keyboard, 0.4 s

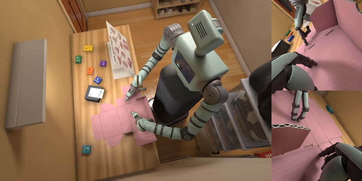R -71 1290 468, 0 100 0, -76 0 -65, 63, tips 8 -12 102, 12 91 103, 5 36 63. L -21 1288 288, -2 100 1, 58 2 -82, 81, tips 12 11 103, 18 -88 105, 3 -96 104. Base. Camera 1300, -2 93 38, 100 2 0

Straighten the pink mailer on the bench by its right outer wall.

R> d45 s21 e6 x16 thumb 6 0 -1 index 1 -2 0 L> d26 s24 e6 x6 thumb 1 -1 0 middle 0 5 1
